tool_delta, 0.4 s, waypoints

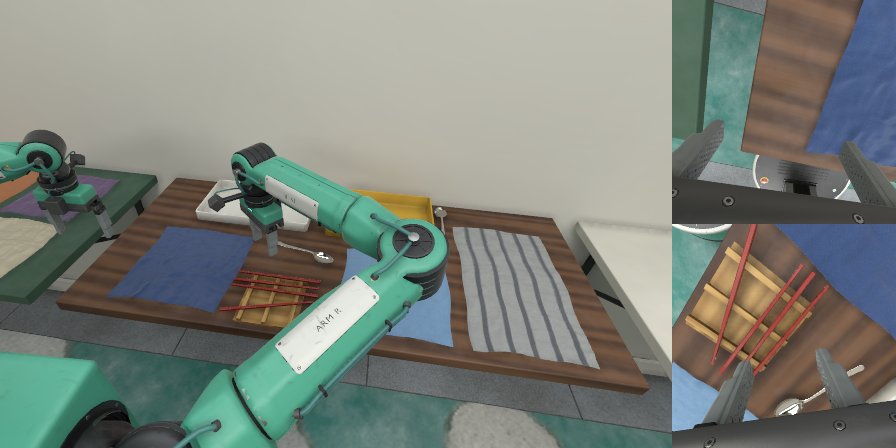R -149 553 623, 1 100 0, -65 1 76, 60. L -589 557 654, 0 100 0, 100 0 -8, 110. Base. Camera 698, 2 62 78, 100 -4 0

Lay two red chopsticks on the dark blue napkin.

R503500521499500555500 L500500500 B500500500
